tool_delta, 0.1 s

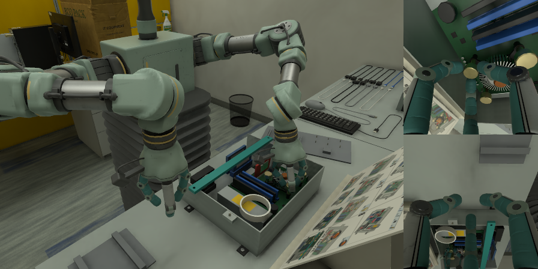R -79 400 400, 0 100 0, -26 0 97, 32, tips 0 -24 147, 21 12 147, -21 12 147. L 246 522 585, 17 98 -13, -75 22 62, 25, tips 0 20 146, 17 -12 146, -18 -10 147. Base. Camera 587, -1 51 86, 100 2 0

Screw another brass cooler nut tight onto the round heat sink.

R500500500500500500499t500500500i500500500m500500500 L500498490500500500499t500500500i500500500m500500500 B500500500
